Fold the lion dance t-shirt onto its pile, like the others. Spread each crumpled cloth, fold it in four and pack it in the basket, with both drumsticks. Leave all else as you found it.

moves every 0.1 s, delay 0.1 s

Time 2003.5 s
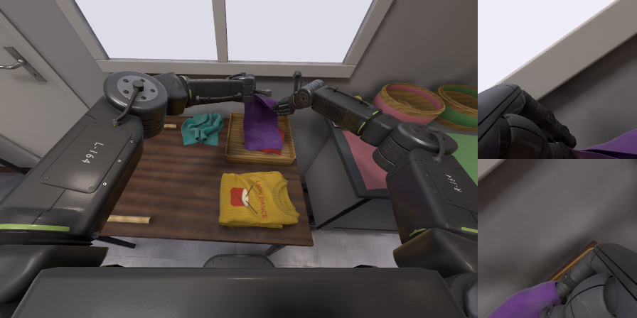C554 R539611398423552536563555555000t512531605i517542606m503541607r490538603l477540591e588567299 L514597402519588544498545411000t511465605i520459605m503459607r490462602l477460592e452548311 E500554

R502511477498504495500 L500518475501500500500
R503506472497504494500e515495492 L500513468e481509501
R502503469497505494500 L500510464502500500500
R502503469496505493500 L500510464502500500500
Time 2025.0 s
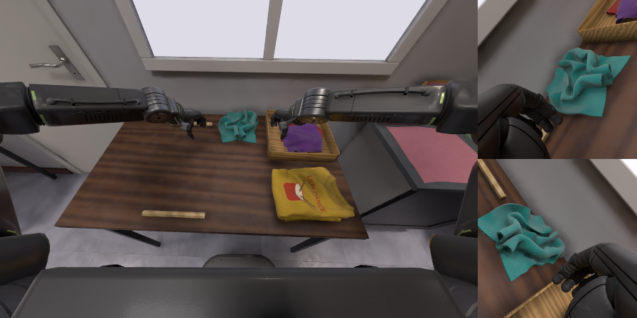C554 R535605355499600505467495594054t512506605i518572605m504572605r489573603l476575592e603537289 L461607357502600504452505413054t513494604i518428605m504427605r489427602l477425592e395538290 E500554

R495502504t500501500i500499500m500498500r500499500 L506502503t500498500i500502500m500501500r500501500l500502500
R489505510t500504500i500498500m500499500r500498500l500498500 L511505508t500495500i500503500r500502500
R481509516500501500500t501509500i500496500m500498500 L517510513500499500500t500490500i500505500m500502500
R477513520499501500500t500502500i500499500m500499500 L522513517t500499500i500500501
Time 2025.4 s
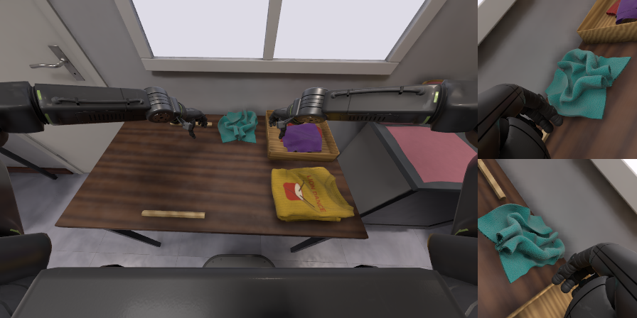C554 R534605356498600505467495594052t512507605i518572605m504571605r489572602l477574592e601538291 L462608358502600504452505413051t513492604i518429605m504428605r489428602l477427592e396538291 E500554

R475516523t500498500 L525516520500498500500t500503500i500499500
R474520525500501500500 L527519522
R474523526500501500500 L528522523500498500500
R475526526 L528524523500498500500t500501500
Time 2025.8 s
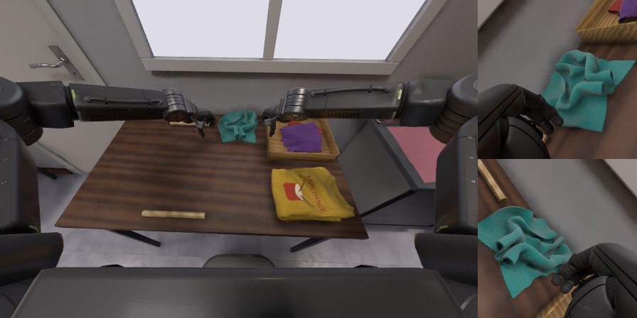C554 R526611363499600503468496595049t512509605i518570605m504570605r489571603l477573592e593540297 L470613365502600504453504412049t513492604i518430605m504429605r489429602l477427592e403541297 E500554

R477529526500501500500e464519520 L527527523500497500500e538519523
R480531525e465521518 L525528522e537520520
R483533523e467523515 L523530521500497500500e537522518
R486534521e470525513 L521530520e536523515
